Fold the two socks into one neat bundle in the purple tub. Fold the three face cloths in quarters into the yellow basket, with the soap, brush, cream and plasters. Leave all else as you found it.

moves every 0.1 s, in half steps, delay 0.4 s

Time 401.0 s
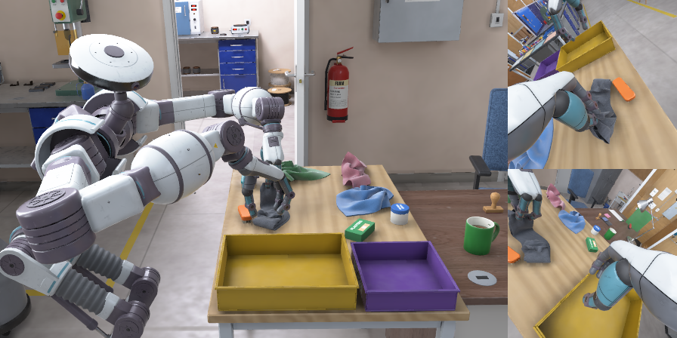C521 R505641553500600501594500533050t521523653i530593654m506594654e406599455 L510658635498600509484491598000t519454653i532439654m506437653e466619758

hold
hold
L498500495
L499500488498504499500
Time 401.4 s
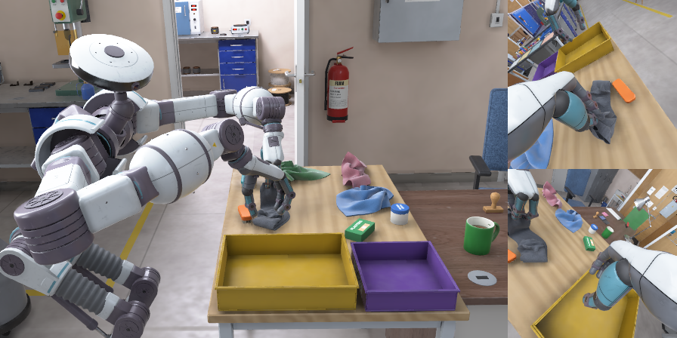C521 R505640552500600500595500532050t521523653i530593654m506594654e406599455 L510658634499600509485491599000t519454653i532439654m506437653e467619758

L499502479496506500500
L500502473496508500500
L500504469496508500500
L501506467496510500500e517504480
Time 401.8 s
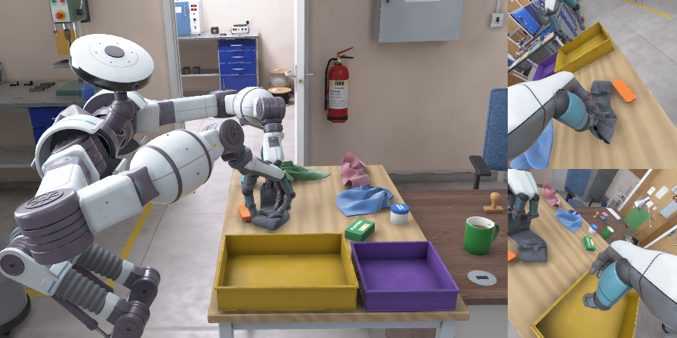C521 R505641552500600500595500532050t521523653i530593654m506594654e406599455 L510658633499600508486492599000t519454653i532439654m506437653e467619757

L499508466494510499500
L499508466494510499500
L498510468494510499500
L498510468494510499500
